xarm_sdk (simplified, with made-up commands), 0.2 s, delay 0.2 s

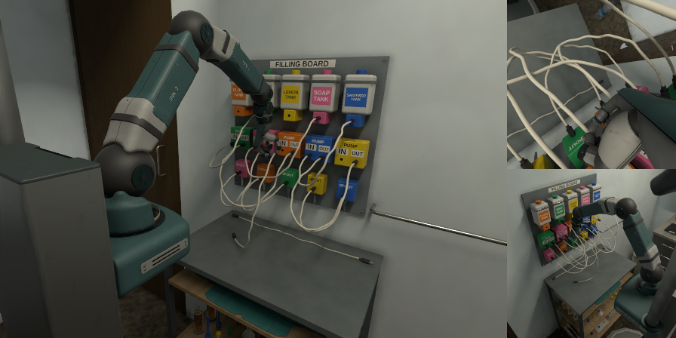R 659 -25 349, 39 -58 -72, 0 78 -63, 0, tips 18 36 106, 19 51 108, 7 45 63. Base. Camera -251 -489 591, 82 50 -28, 53 -85 3
arm.set_servo_cartesian([659.0, -25.4, 349.0, -138.7, 17.8, -165.1])
arm.set_gripper_position(0)
arm.move_thumb(18.4, 35.7, 106.3)
arm.move_index(19.1, 51.3, 108.1)
arm.move_middle(6.8, 45.1, 62.7)
base.move(0.0, 0.0, 0.0)

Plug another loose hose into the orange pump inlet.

arm.set_servo_cartesian([659.9, -25.6, 346.0, -142.2, 10.5, -174.5])
arm.move_thumb(18.5, 44.0, 102.1)
arm.move_index(21.3, 43.2, 103.0)
arm.move_middle(6.8, 45.2, 62.9)
